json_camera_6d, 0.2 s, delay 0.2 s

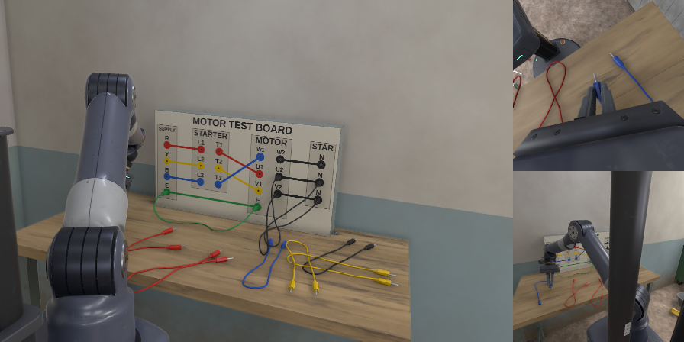R -444 105 1174, -33 92 -19, -82 -18 54, 12. Base. Camera 503, 5 -97 -25
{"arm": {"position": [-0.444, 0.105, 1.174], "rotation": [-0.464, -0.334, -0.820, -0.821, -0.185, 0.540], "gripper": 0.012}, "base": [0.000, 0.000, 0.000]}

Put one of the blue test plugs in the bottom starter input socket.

{"arm": {"position": [-0.419, 0.087, 1.186], "rotation": [-0.658, -0.393, -0.642, -0.607, -0.228, 0.761], "gripper": 0.000}, "base": [0.000, 0.000, 0.000]}
